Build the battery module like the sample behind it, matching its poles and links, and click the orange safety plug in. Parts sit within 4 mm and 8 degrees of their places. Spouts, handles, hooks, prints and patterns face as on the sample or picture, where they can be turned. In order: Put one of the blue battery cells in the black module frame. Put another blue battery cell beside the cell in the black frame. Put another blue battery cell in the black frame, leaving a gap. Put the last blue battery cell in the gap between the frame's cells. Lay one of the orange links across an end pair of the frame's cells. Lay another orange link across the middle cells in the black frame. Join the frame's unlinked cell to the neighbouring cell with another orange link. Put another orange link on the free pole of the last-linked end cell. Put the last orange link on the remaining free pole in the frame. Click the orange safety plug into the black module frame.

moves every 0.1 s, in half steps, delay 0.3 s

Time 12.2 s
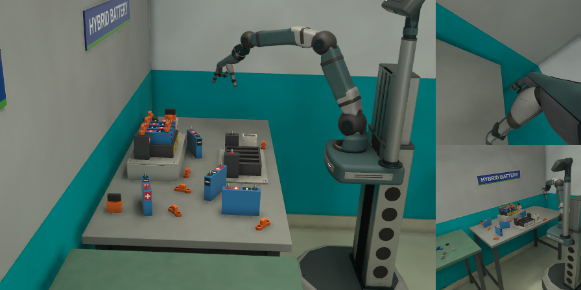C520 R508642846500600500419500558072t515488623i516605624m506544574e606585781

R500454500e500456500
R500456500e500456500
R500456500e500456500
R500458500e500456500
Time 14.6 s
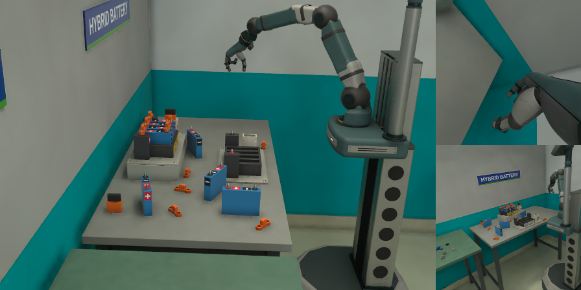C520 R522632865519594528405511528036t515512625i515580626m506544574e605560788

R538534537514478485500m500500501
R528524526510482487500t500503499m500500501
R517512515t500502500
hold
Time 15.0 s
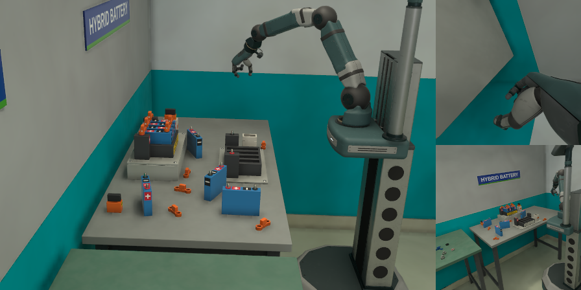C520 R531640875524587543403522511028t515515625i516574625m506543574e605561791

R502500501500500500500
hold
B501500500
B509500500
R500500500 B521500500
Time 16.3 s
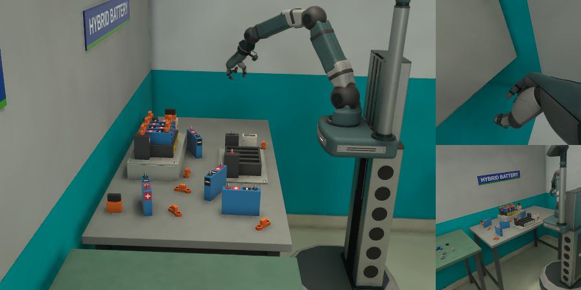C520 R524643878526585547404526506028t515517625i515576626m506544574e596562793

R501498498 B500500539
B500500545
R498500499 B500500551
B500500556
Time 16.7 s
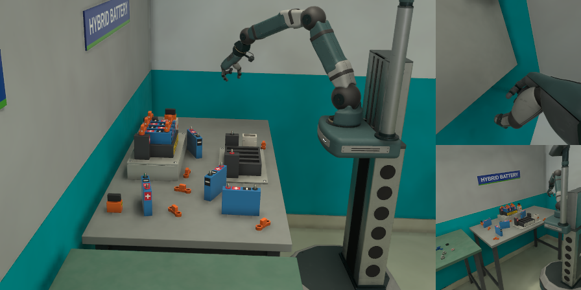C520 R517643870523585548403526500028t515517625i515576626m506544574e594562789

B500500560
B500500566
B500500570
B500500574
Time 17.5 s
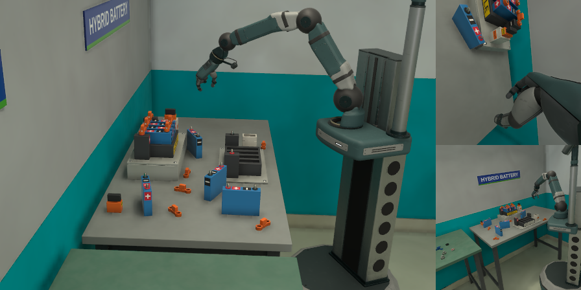C520 R486643818504585553410526465028t515517625i515576626m506544574e586562771

B500500584
B500500586
B500500586
B500500586
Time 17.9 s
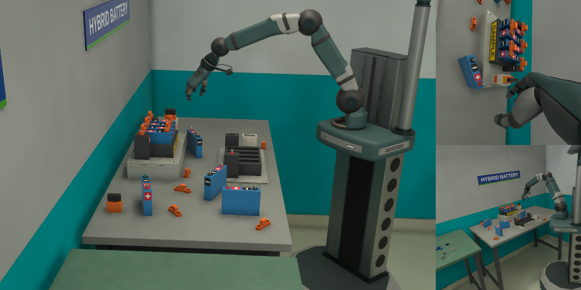C520 R476643777490585552421526444028t515517625i515576626m506544574e585562756

B500500585
B500500583
B500500581
B500500577
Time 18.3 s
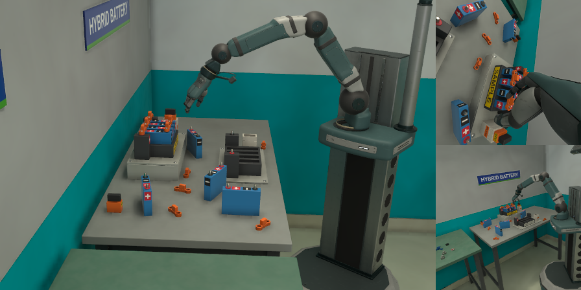C520 R477643735478585548438526426028t515517625i515576626m506544574e587562742

B500500575
B500500570
R500500500 B500500566
B500500562
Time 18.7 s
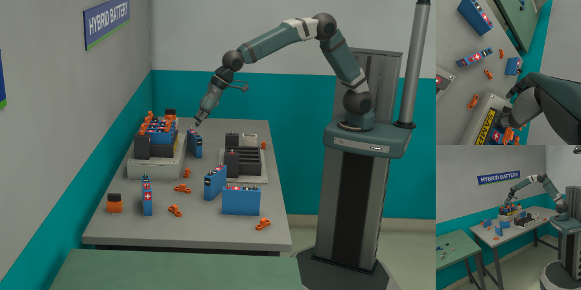C520 R488643695467585541458526413028t515517625i515576626m506544574e593562729

B500500557
R500500500 B500500551
B500500545
B500500539
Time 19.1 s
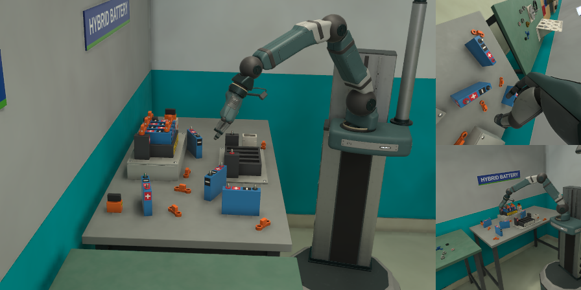C520 R503643666459585534476526406028t515517625i515576626m506544574e600562720

R500500500 B500500533
B500500526
R499500502 B500500520
B500500512
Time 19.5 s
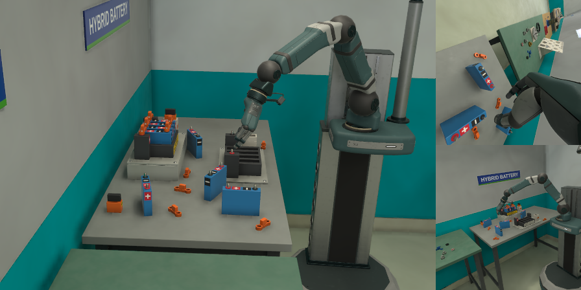C520 R518643647455585528489526404028t515517625i515576626m506544574e606562714

R499498502 B500500506
B507500501
R500500500 B519500500
B529500500
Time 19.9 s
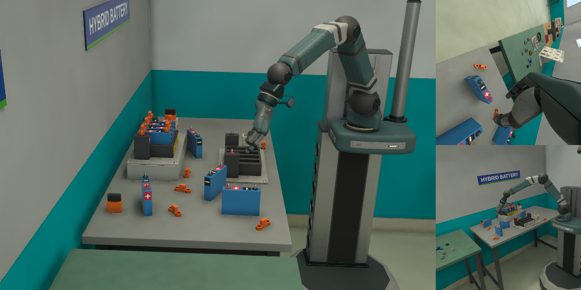C520 R525643640453585525495526404028t515517625i515576626m506544574e609562712

B528500500
B516500499
hold
hold
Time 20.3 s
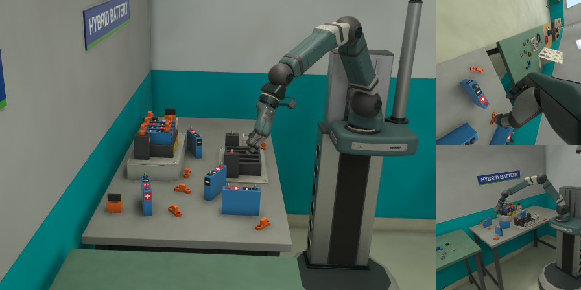C520 R525643633453585525496526404028t515517625i515576626m506544574e609562705

hold
hold
hold
hold
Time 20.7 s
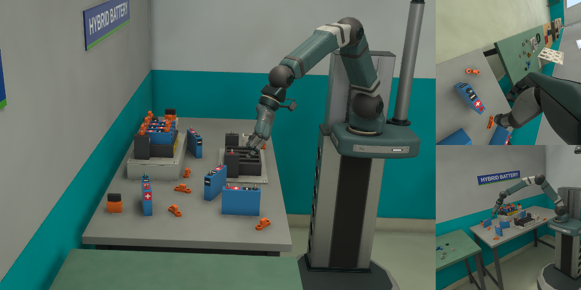C520 R525642629453585525495526403028t515517625i515576626m506544574e608562701

hold
R496520502
R492542505
R487570506499502502500
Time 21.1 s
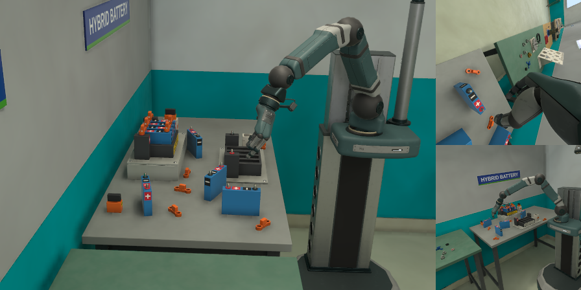C520 R525642629453585525495526404028t515517625i515576626m506544574e608562701

R483586509
R485578510
R491556507501500503500
R496532502
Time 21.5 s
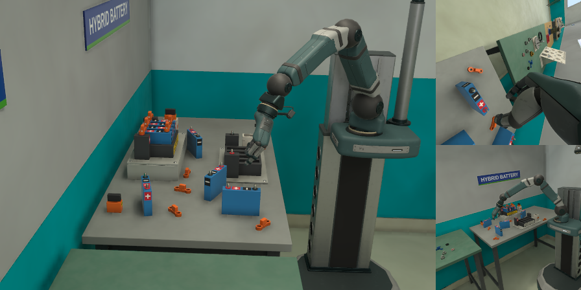C520 R523651630453584525495526404028t515517625i515576626m506544574e606564700

R499518502500500500500
R500508500
hold
hold
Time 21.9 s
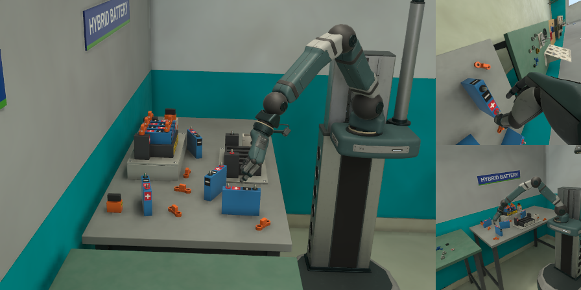C520 R521663631452584525494526404028t515517625i515576626m506544574e602567697

hold
R500520500
R500538500
R500550500499498502500
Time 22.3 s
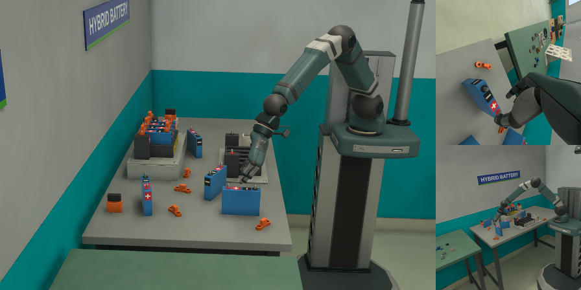C520 R521665631452584526494526404028t515517625i515576626m506544574e602568697

R500548500
R500542500
R501530498500500500500t500506500i500495500
R501520498
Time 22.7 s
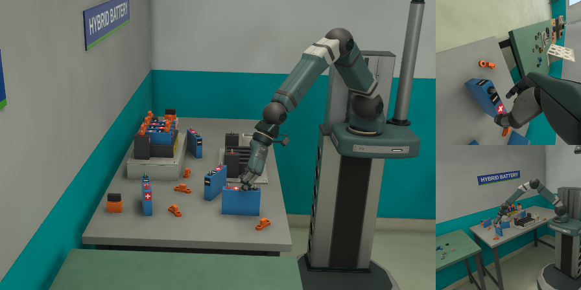C520 R521673631451584525494526404028t515517625i515576626m506544574e600570695

R500512500i500494500
R500506500t500505500i500494500
Rt500505500i500494500
Rt500505500i500494500
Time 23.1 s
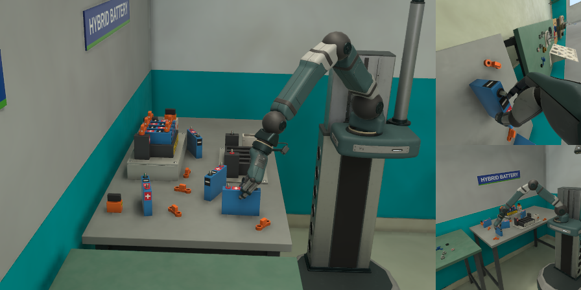C520 R521679631451584525494526404021t515522625i515572626m506543574e597573693

Rt500500499i500494500
Ri500494500
Rt501514496i502488496m500500499
Rt502528492i504478491m500500497
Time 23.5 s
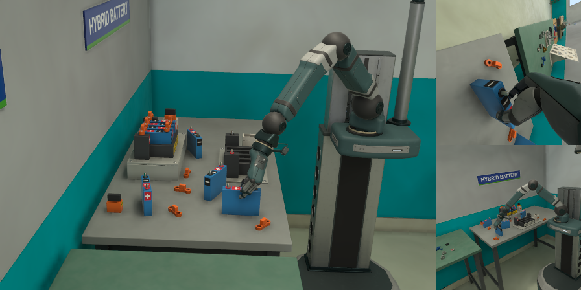C520 R521679631451584525494526404015t515525625i515566626m506543574e597573693

Rt503538486i505470485
Rm500500497
R500496500t503534486i504469485m500500497
R501488498m500500497
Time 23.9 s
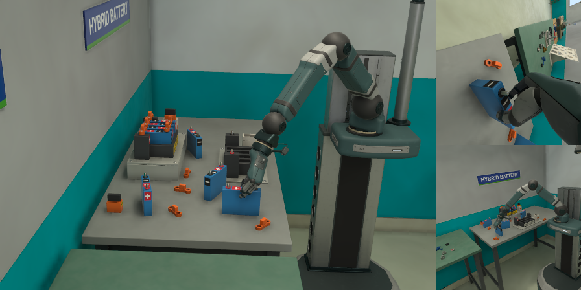C520 R521679631451584525494526403012t516526624i517563625m506544573e597573693

R501476494m500500497
R502464485500498500500
R503454472497498501500t503532487m500500497
R505446456497496501500
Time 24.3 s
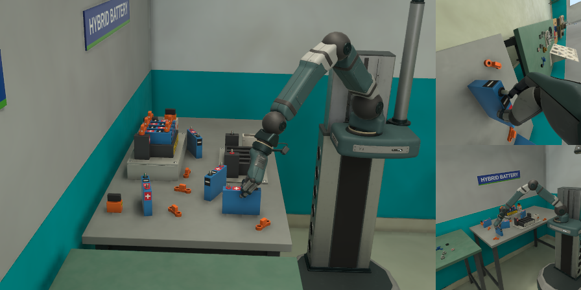C520 R521679631451584525494526404011t516528624i517564626m506544569e597573693

R507438441497496501500m500500497
R510434429495494501500
R513432424495494501500t504532487m500501498
R516430423495494501500
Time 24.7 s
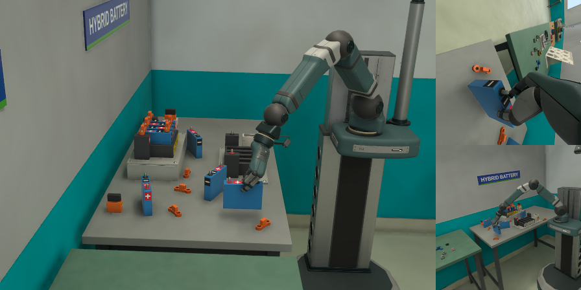C520 R521669624451584523497524403011t516528624i517564626m506544566e600572693

R518430424495494501500
R518434427495494501500
R516448442496496500500
R513462459
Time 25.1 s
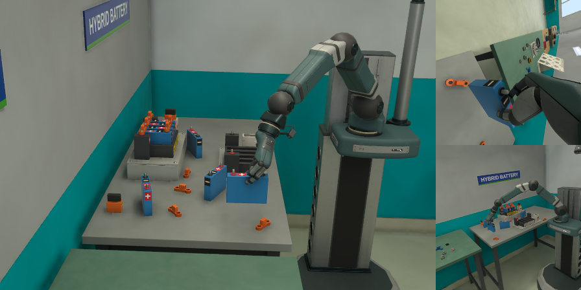C520 R524655607449584517501521402011t516528624i517564626m506545564e602573689

R508478479
hold
R502496501499500502500
hold
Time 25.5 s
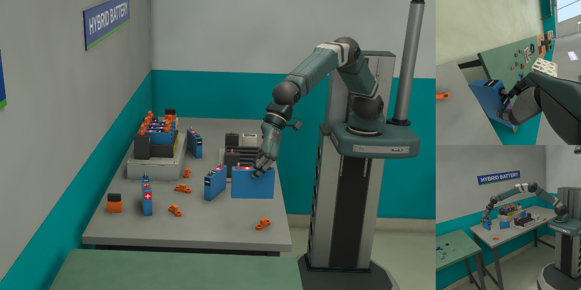C520 R526646596449585514503518402011t516528624i517564626m506545564e603576684

hold
hold
hold
B500500496
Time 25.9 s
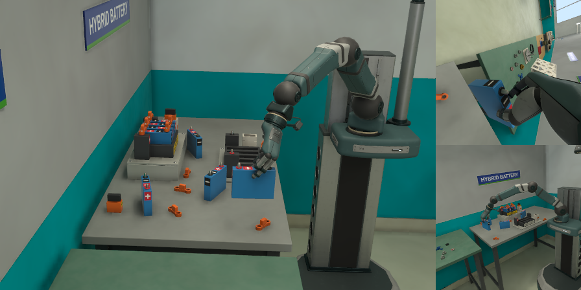C520 R526646595449585514504518402011t516528624i517564626m506545564e603576684

B500500485
B500500473
B500500473
R499496502 B499500485
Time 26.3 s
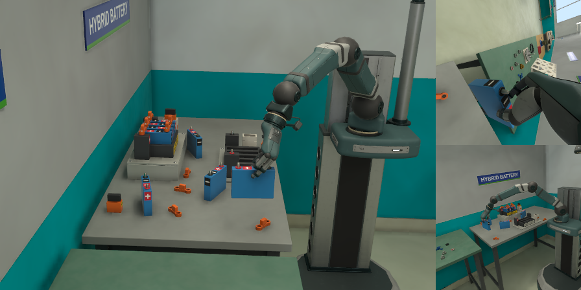C520 R525646596449585514503518402011t517528624i517564626m506545564e603576684

R504496500 B495500497
R504494500 B487500502
B477500502
B468500501
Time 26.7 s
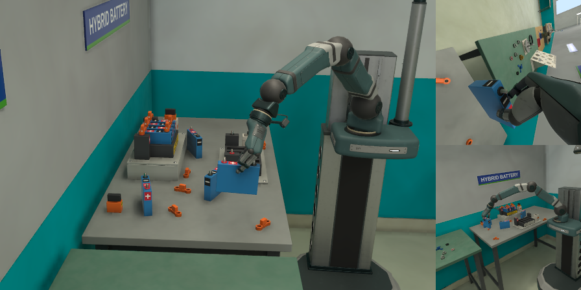C520 R516646604450585517497518402011t517528624i517564626m506545564e598576687

B459500500
B452500500
B445500500
B440500500
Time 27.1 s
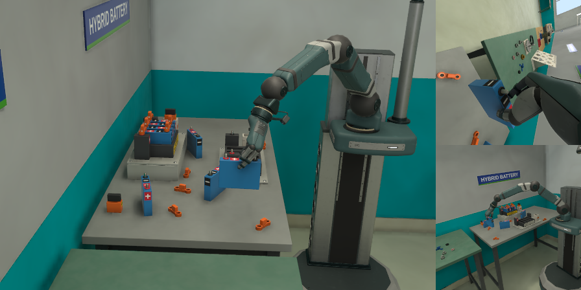C520 R517646612450585517497518402011t517528624i517564626m506545564e600576696

B435500500
B432500500
B430500500
B430500500
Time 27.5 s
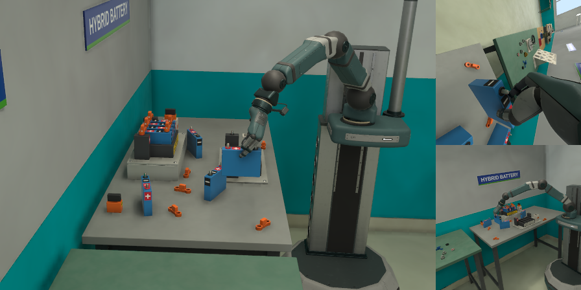C520 R519646635450585517497518402011t517528624i517564626m506545564e601576718

B432500500
B434500500
B437500500
B442500500
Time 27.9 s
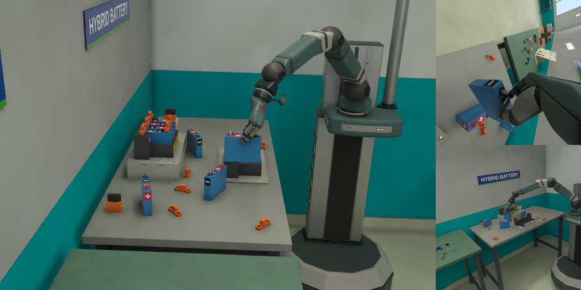C520 R522646668450585517497518402011t517528624i517564626m506545564e604576748

B448500500
B455500500
B464500500
B472500500
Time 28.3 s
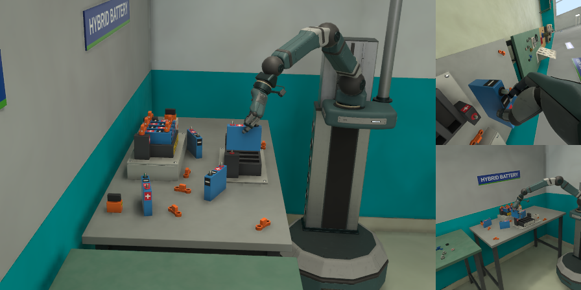C520 R524646695450585517497518402011t517528624i517564626m506545564e606576775

B482500500
B491500500
hold
hold
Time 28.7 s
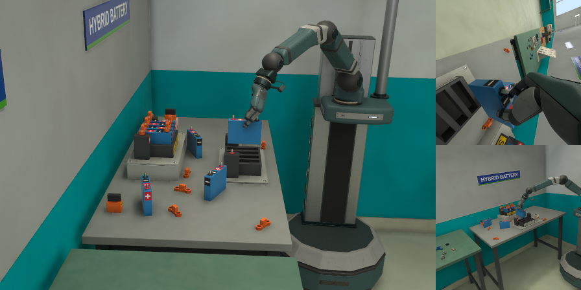C520 R526646709450585517497518402011t517528624i517564626m506545564e608576791

hold
hold
R502514501
R502538501
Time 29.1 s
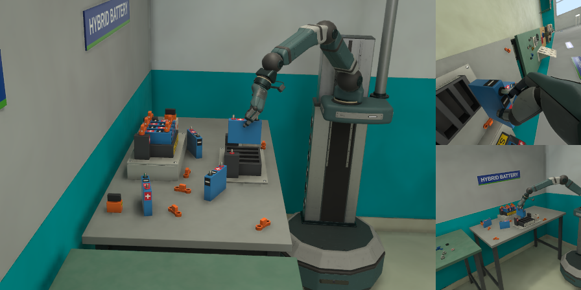C520 R526646710450585517497518402011t517528624i517564626m506545564e608576794

R501556503503498499500
R498560503
R499548502
R502530501
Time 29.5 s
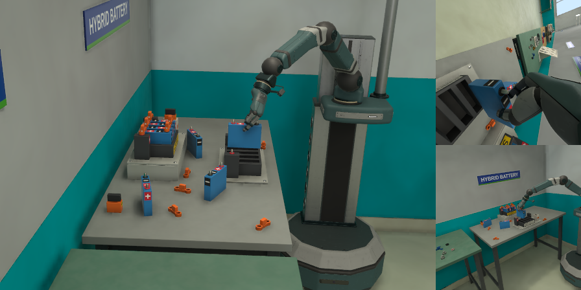C520 R526652710450585517497518402011t517528624i517564626m506545564e607577793

R503514502
R502508501
hold
hold
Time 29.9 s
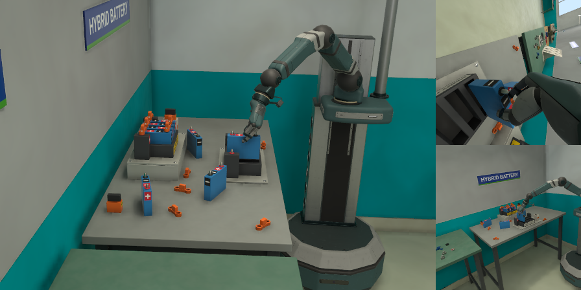C520 R525662711450585518498519402011t517528624i517564626m506545564e605580791

hold
hold
hold
R502494501
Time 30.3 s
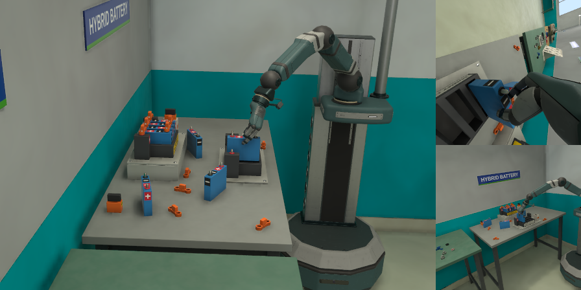C520 R525663711450585518498519402011t517528624i517564626m506545564e605580791

hold
hold
R501494503
hold
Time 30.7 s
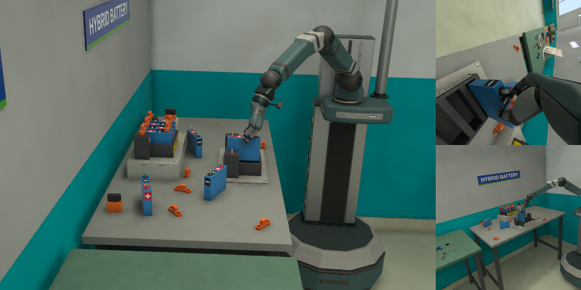C520 R525663711450585518498519402011t517528624i517564626m506545564e605580791

Ri505468484m500500499
R502496501
R502500501503498499500
R501504503
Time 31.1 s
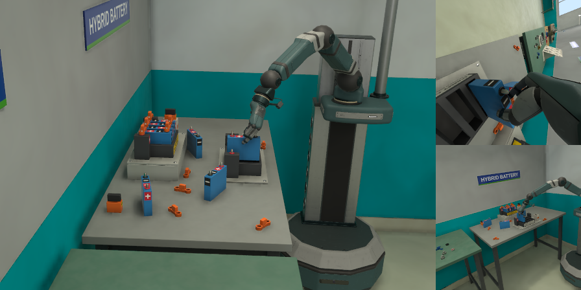C520 R525663711450585518498519402011t517528624i517564626m506545564e605580791

R501506503500500500500
R502506501
R502508501
R502506501
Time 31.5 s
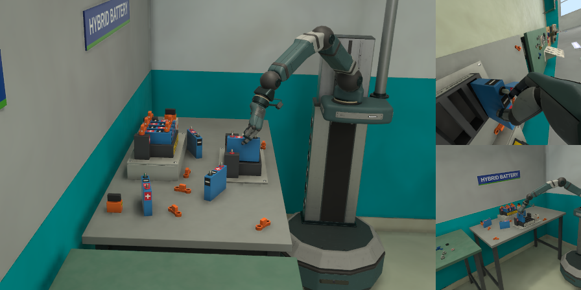C520 R525664711450585518499520402011t517528624i515564625m506545563e605581791

hold
hold
hold
R502508501
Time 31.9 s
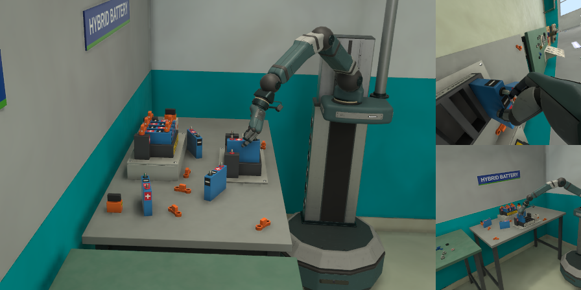C520 R525667711450585518498520402011t516528624i515564625m506545563e604581790

R500520500
R499530502
R499528502t502532487
R502522501
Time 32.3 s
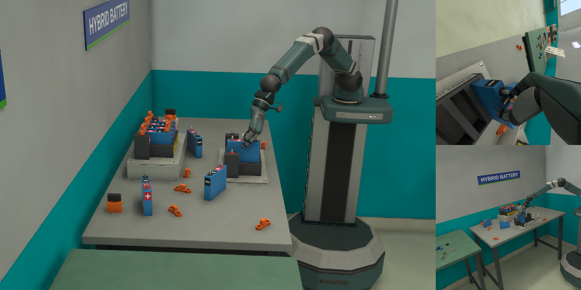C520 R526668711450585518499520402011t516528624i515564625m506545563e604582790

R500514500
R499510502
R501504503
R502500501
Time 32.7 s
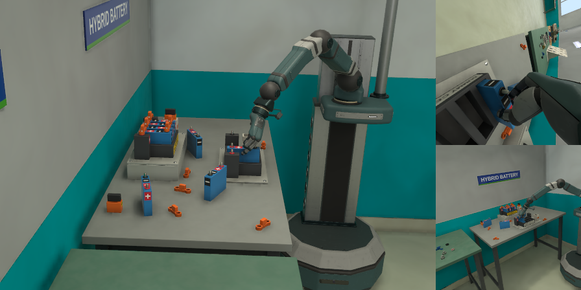C520 R526675711450585518499520402011t516528624i515564625m506545563e603584789

hold
hold
R499500502t502524492i505474489
R499498502t500508498i501491497
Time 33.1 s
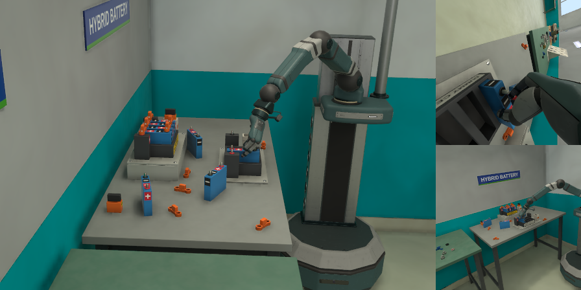C520 R526676711450585518498520402011t516528624i515564625m506545563e602585788

Rt500499500i500501500
Rt500497500i500503500
Rt500495500i500504500
Rt499495500i500505500m500499505
Rt499497500m500498507
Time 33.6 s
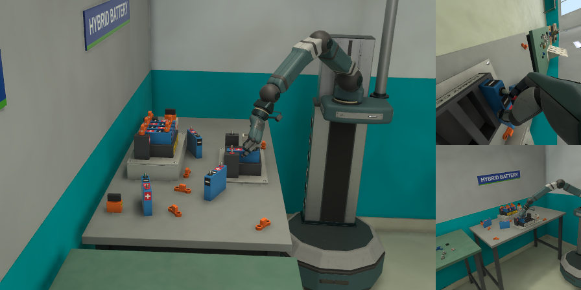C520 R525676711450585518498520402013t516527624i515565625m506545563e602585788

Rt500499500i500502500m500498508
Rt500501500m500500506
Ri500499500m500501504
R500498500m500500502
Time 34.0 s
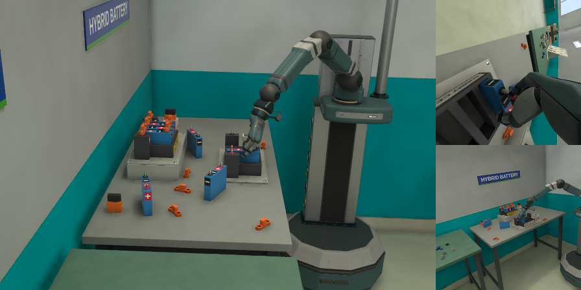C520 R525676711450585518498520402020t515522624i515571626m506543568e602585788

R500490500m500501502
R500478500
R499458502500502500500
R491440507498506499500t500495500i500505500
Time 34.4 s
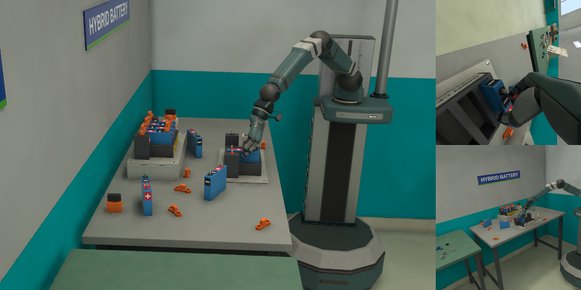C520 R525676711450585518498520402019t515523624i515571626m506543573e602585788

R468430523494518494500
R445434541488532488500
R426454558484544484500
R417476564483550482500
